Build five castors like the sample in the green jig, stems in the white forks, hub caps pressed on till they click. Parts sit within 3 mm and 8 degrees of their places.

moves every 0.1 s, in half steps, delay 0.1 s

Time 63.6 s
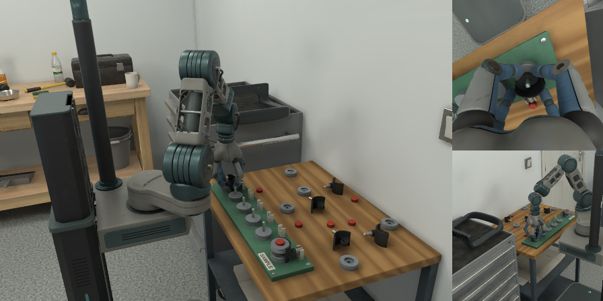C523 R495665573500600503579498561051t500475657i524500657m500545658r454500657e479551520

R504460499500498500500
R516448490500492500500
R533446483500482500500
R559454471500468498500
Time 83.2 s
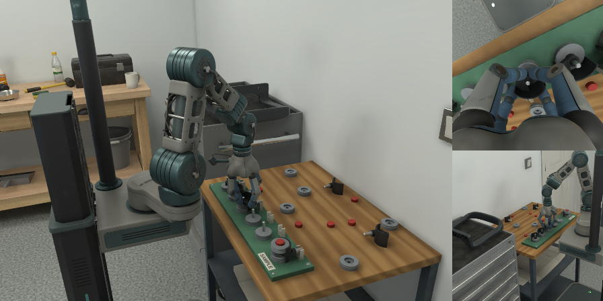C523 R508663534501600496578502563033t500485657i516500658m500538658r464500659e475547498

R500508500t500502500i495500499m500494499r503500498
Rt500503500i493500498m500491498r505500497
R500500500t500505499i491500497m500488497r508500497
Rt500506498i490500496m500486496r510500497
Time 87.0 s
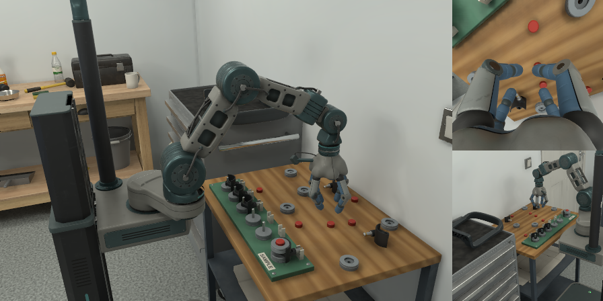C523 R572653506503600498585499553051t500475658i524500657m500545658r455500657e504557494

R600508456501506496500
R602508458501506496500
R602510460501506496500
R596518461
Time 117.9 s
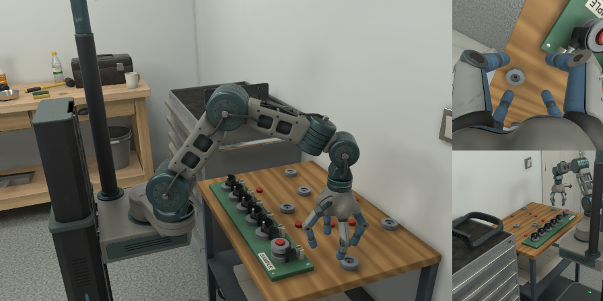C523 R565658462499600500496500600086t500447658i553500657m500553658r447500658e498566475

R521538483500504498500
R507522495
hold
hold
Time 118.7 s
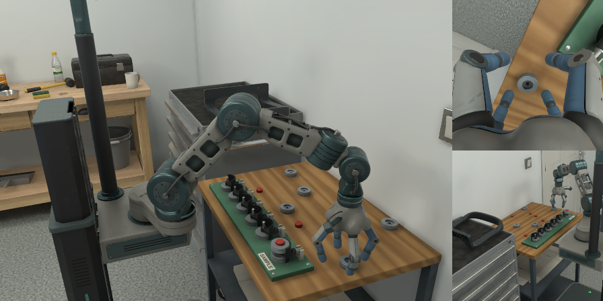C523 R569665458500600500499500600086t500447658i553500657m500553658r447500658e504571472

R498532500
R500532500
R500530500
R500524502
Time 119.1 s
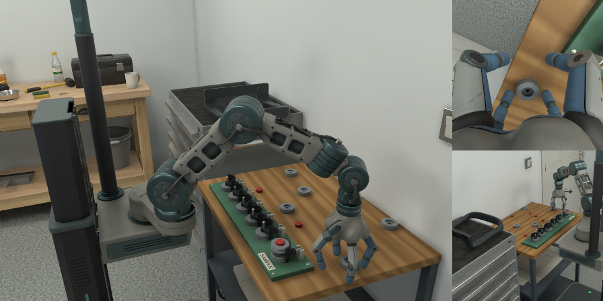C523 R569671458500600500499500600086t500447658i553500657m500553658r447500658e506573471

R500514502500500498500
R500504500
hold
hold
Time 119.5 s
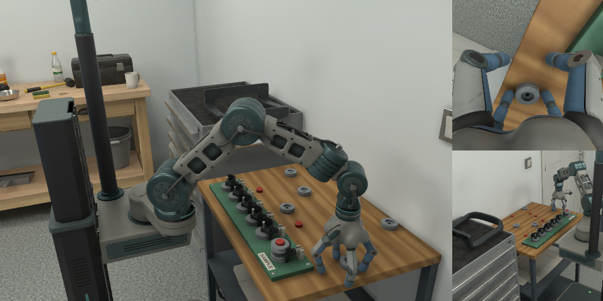C523 R569674458500600500498500600086t500447658i553500657m500553658r447500658e507574471

hold
Rt500501500i499500500m500490500r510500500
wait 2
Ri499500500
Rm500495499r506500499
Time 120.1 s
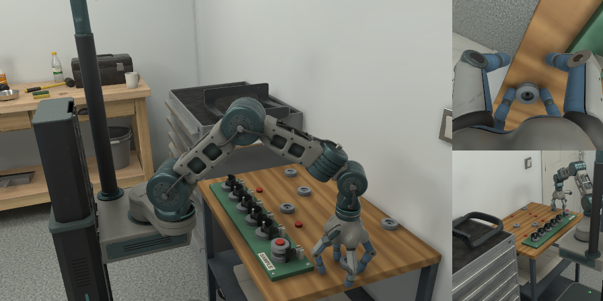C523 R569674458500600500498500600079t500448658i552500657m500546658r454500658e507574471

Rm500493499r508500498
Rm500491498r510500497
Rm500489498r511500497
Rm500488497r512500497
Rm500486497
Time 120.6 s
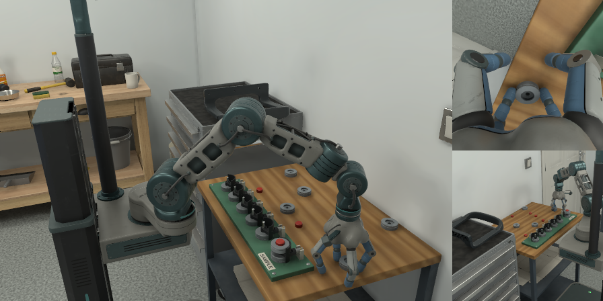C523 R569674458500600500498500600078t500448658i552500657m500545658r456500657e507574471

hold
hold
R500478502
R495456503
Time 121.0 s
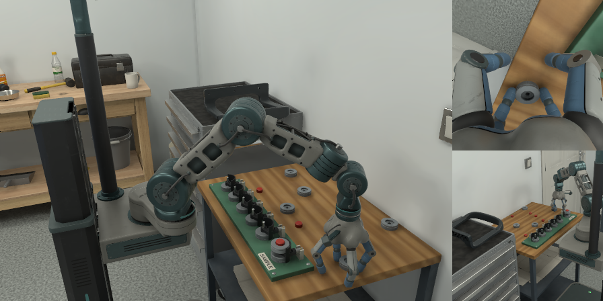C523 R569674458500600500498500600077t500448658i552500657m500544658r456500657e507574471

R480434513500504500500e463472506
R462426524500510500500e444462509
R437434538500516500500
R419450552502522500500
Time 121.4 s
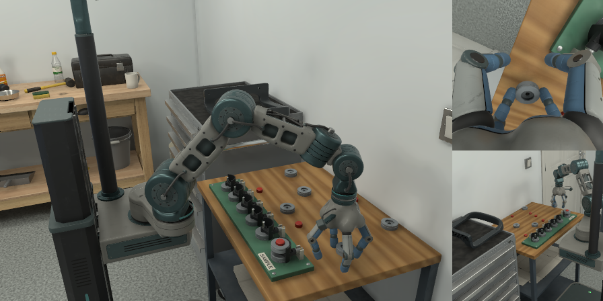C523 R565661461501600500502500600077t500448658i552500658m500544658r456500657e499568473

R409468560502528502500
R403480561502532502500
R403488561502534502500
R403492561504536503500
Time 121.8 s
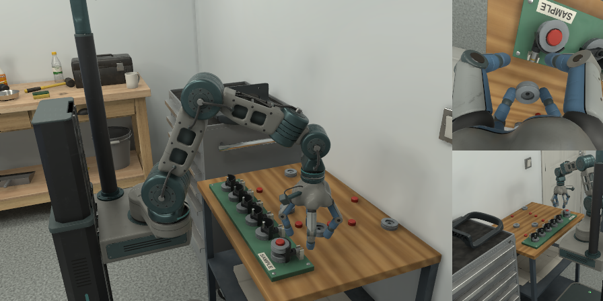C523 R550654471501600500518500598077t500448658i552500657m500544658r456500657e481558477

R403494561504534503500
R403496563502532502500
R405502560502528502500
R414508555502524502500
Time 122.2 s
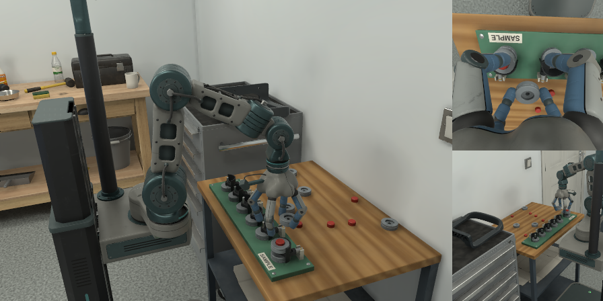C523 R527652486502600500544499590077t500448658i552500658m500544658r456500657e462554479

R437514540502516502500
R461518526502510502500
R482514513
hold
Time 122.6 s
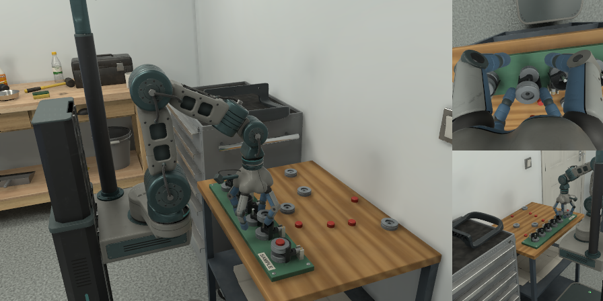C523 R514654494502600501555499584077t500448658i552500658m500544658r456500657e452554477

hold
hold
hold
R500504500502500498500
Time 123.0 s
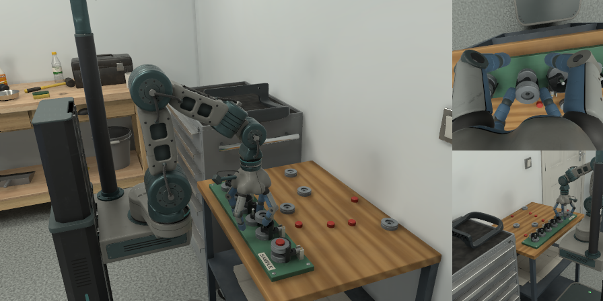C523 R512655495501600501556499583077t500448658i552500658m500544658r456500657e452554477

R500508500503500496500
R500510500501500496500
R500512500
R500512500
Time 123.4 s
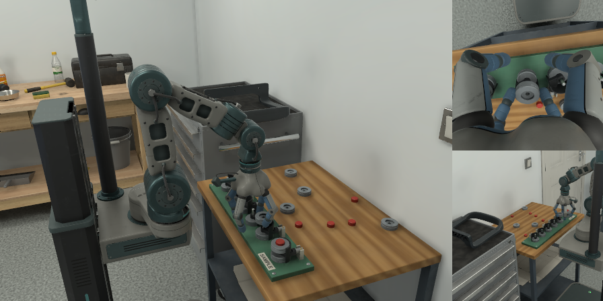C523 R512657495503600502556497583077t500448658i552500657m500544658r456500657e452554477

R500512500
R500510500
R500510500
R500512500
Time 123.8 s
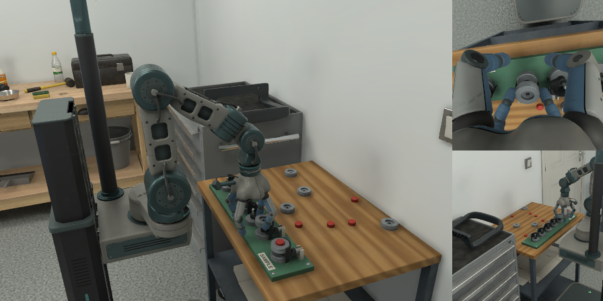C523 R512659495503600502556497583077t500448658i552500657m500544658r456500657e453553478

R500512500
R500512500
hold
hold
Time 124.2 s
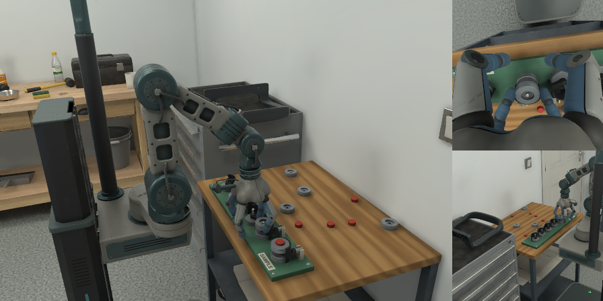C523 R512662495503600502556497583077t500448658i552500657m500544658r456500657e455553478

Rm500504500r496500500
R500502500m500511500r489500500
Rm500512500r488500500
Rm500512500r488500500
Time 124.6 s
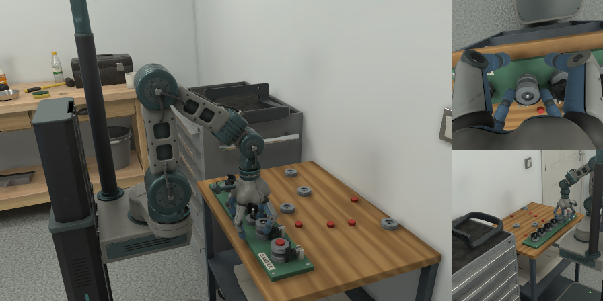C523 R512662495503600502556497583082t500448658i552500657m500550658r451500657e455553478

Rm500502500r497500500
Rm500497500r502500500
Rr505500500
hold
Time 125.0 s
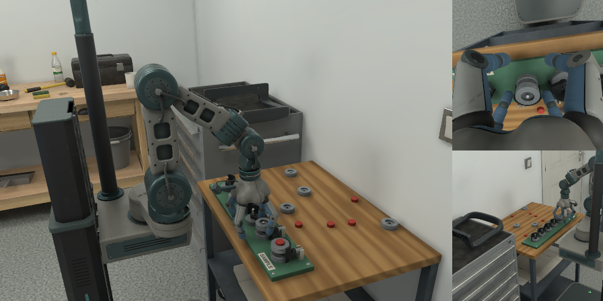C523 R512662495503600502556497583087t500448658i552500657m500554658r445500657e455553478

hold
hold
R500482500
R504464501
R522458504
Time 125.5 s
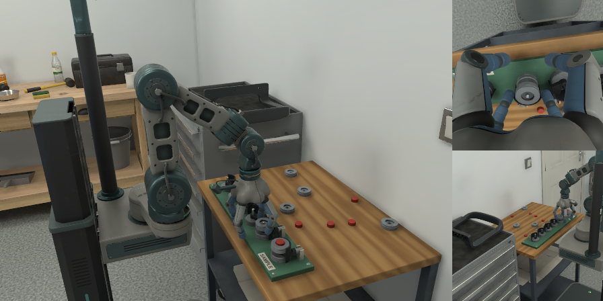C523 R512661495503600502556497583085t500448658i552500657m500552658r448500657e454553478

R546464505
R575474510
R595486511
R607498513
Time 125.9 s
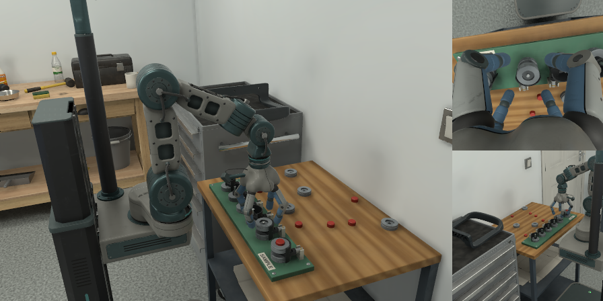C523 R521653496503600502556497583085t500448658i552500658m500552658r448500657e458553480

R610504512498500498500
R610508512
R610508512
R609510514498500498500e594532521
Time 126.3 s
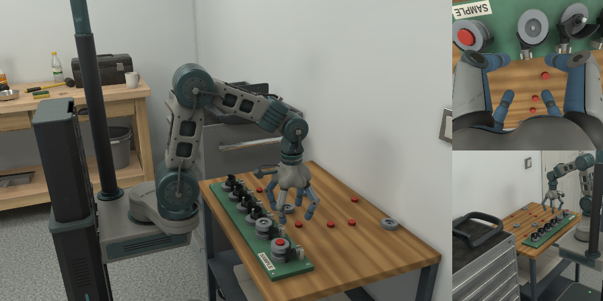C523 R544654499502600502556497583085t500448658i552500657m500552658r448500657e479556486

R609510514
R610510512
R611510514
R609510514498500498500
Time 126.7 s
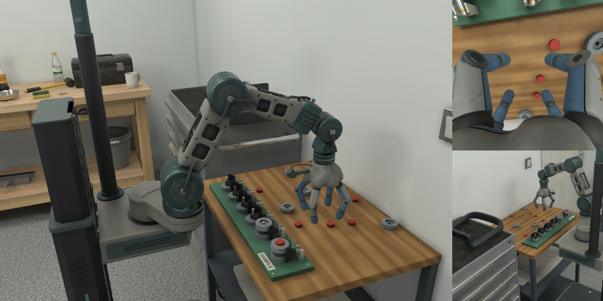C523 R567655501502600501556498583085t500448658i552500658m500552658r448500657e500563490

R610510512
R609512514
R609514514
R603518513
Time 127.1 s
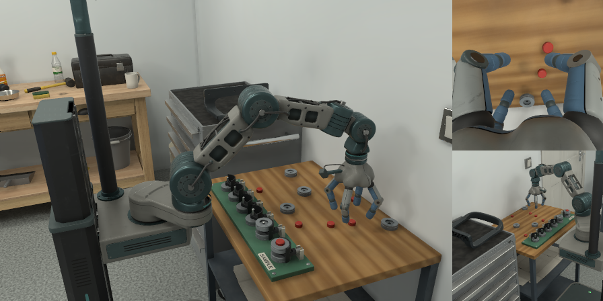C523 R587657503502600501556498583085t500448658i552500657m500552658r448500657e519575496

R593524511
R568528507
R540526504
R518516503
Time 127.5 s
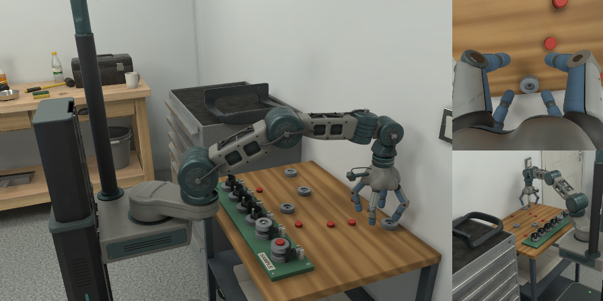C523 R609662506502600501556498583085t500448658i552500657m500552658r448500657e535592503

hold
R502500500498500498500
hold
hold
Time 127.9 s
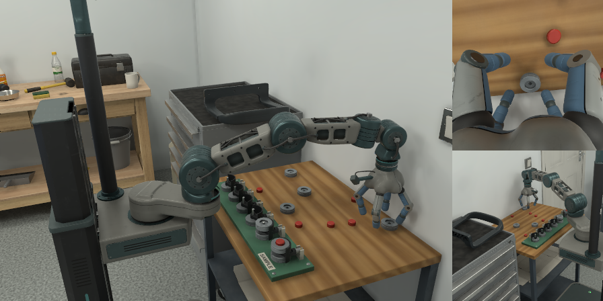C523 R611664506503600500556498583085t500448658i552500657m500552658r448500657e537594504

hold
R499500508
R500502514
R500510512
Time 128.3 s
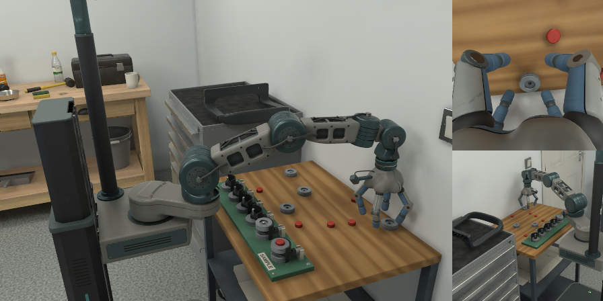C523 R611664507503600500556498583085t500448658i552500657m500552658r448500657e537594504

R499522504
R500530498
R500532498
R500528500
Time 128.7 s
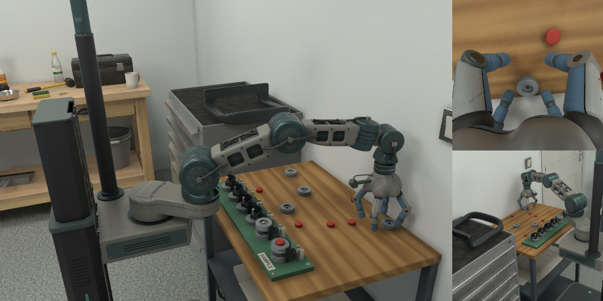C523 R611669508503600500556498583085t500448658i552500658m500552658r448500657e537595505

R500522500
R500512500
hold
hold
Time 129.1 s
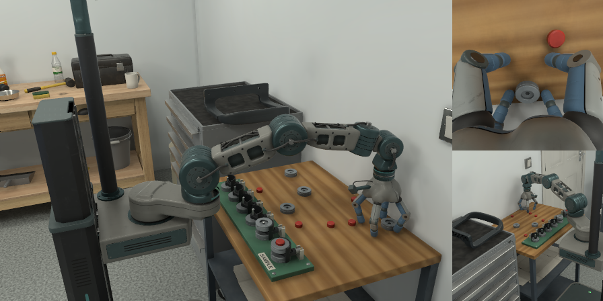C523 R611673508503600500556498583085t500448658i552500658m500552658r448500657e538597505

Rm500491500r509500500
hold
hold
Rm500495499r504500500
Rm500493499r506500500
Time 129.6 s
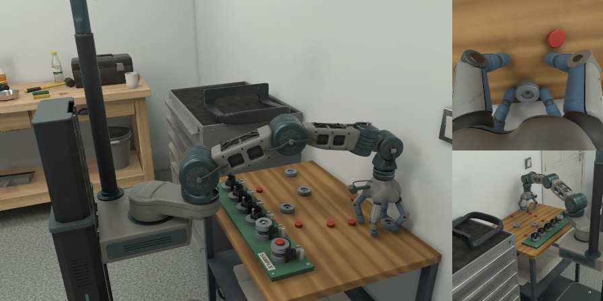C523 R611673508503600500556498583079t500448658i552500657m500546658r454500658e538596505

Rm500490498r508500499
Rm500488497r510500499
Rm500487497r511500498
Rm500487497r513500497
Rm500487497
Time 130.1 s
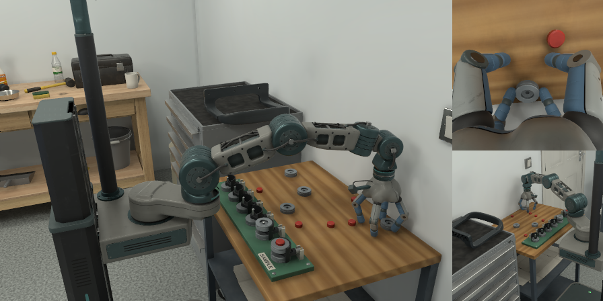C523 R611673508504600500556498583077t500448658i552500657m500544658r455500658e538596505

hold
hold
R498480500
R494458501e490484496
R475436502e471456489
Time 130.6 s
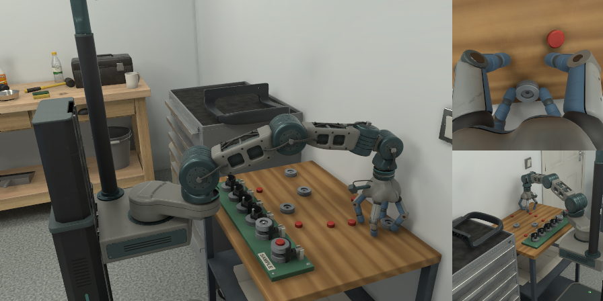C523 R611672508503600500556498583076t500448658i552500657m500544658r456500658e537596505

R451428502e452430484
R422434504e429412478
R400452506
R388470506
